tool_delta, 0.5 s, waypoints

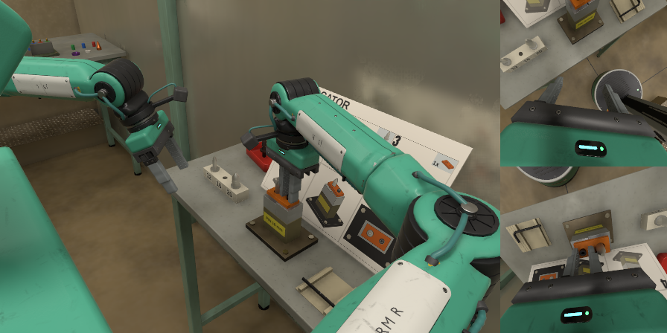R 83 464 635, 0 100 -1, -54 1 84, 19. L -148 419 638, 42 91 -5, -9 -1 -100, 80. Base. Camera 1442, 0 53 85, 100 0 0

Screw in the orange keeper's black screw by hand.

R500500500500500378500 L500500500 B500500500
